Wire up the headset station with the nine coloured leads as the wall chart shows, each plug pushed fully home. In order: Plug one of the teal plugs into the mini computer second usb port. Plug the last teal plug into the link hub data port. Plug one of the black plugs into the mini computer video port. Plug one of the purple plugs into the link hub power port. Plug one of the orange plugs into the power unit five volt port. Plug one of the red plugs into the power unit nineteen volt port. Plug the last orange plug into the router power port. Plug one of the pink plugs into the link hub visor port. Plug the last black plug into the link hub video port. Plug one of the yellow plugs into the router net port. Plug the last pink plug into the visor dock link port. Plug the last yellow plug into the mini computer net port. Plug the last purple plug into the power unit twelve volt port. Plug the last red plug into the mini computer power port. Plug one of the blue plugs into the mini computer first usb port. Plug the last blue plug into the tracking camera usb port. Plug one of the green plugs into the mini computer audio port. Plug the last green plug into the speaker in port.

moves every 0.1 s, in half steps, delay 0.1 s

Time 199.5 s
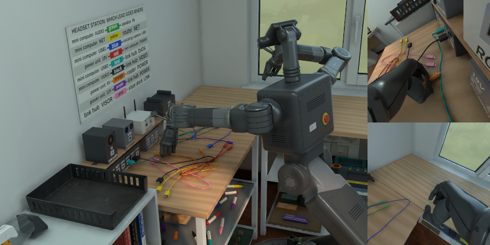C523 R589662769460591508520500598006t517532607i518562608m507543574r490540566l479539560e677639758 L463730704483599503519500598000t517461605i520446607m507457569r490459561l479460555e491661655

L500488496t500507501i499491500m500500505r500502503l500501504
L500474496t500511501i498487500m500500505r500502504
L500454498t500512502i497487501r500501503l500501503
L500436498t500507501i498494501e490456497
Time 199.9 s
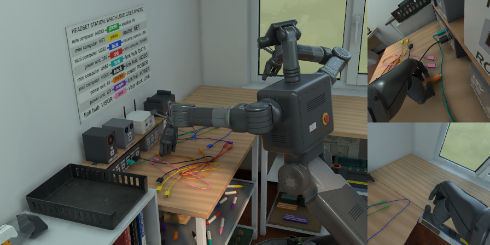C523 R589662769460591508520500598006t517532607i518562608m507543574r490540566l479539560e677639758 L463727704483599503519500598007t518469606i519437607m507457573r490461564l479461559e490660654

L500432498t500504500i499497500r500499501e492444499
L500442496t499507500i499494500e496446502
L500464496t499505500i499495500e500464500
Lt498509501i499491500e502484502
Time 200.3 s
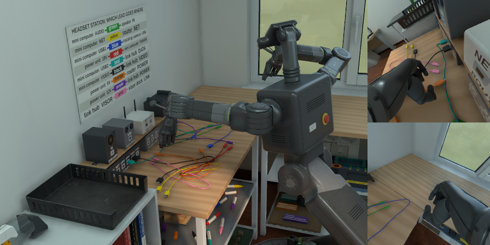C523 R589662769460591508520500598006t517532607i518562608m507543574r490540566l479539560e677639758 L463715704483599503519500598020t517478607i517428608m507457574r490460566l478461559e489649653

L500496498t498511506i498489507
hold
hold
Lt499502502
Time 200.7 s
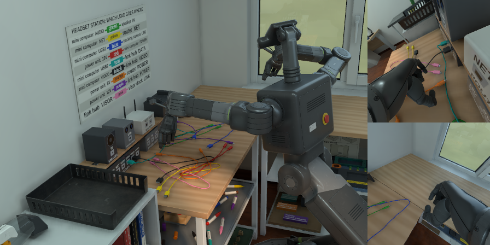C523 R589662769460591508520500598006t517532607i518562608m507543574r490540566l479539560e677639758 L463714704483599503519500598036t515488612i515417614m507457574r490460566l478461559e489648654

Lt500501501
hold
hold
L502486498500498502500t501494493i501505493
L504478496502498504500t502488493i502511493
